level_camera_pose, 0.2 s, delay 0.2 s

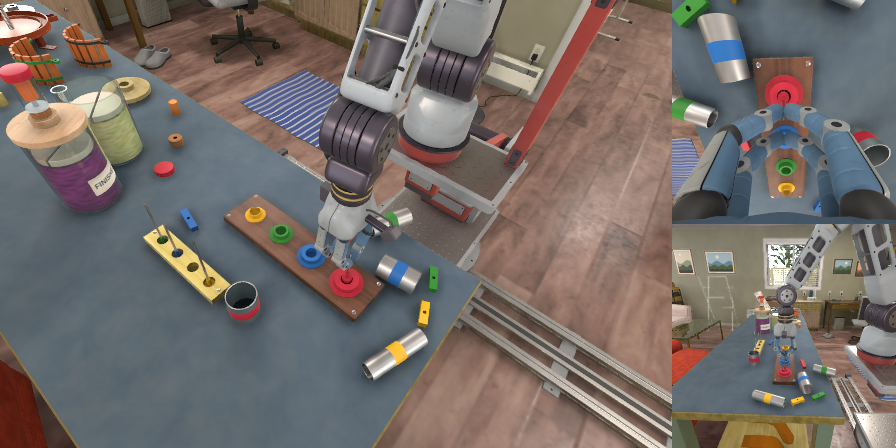R 45 521 370, 0 100 0, -64 0 -77, 0, tips 18 -8 147, 18 8 147, -18 6 146, -18 -6 146. Camera 623, 5 77 64, 100 -6 0
R511630343500600500436500423000t500500500i500500500m500500500r500500500

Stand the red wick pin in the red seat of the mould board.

R511632343t500505498i500493497m500495498r500505498
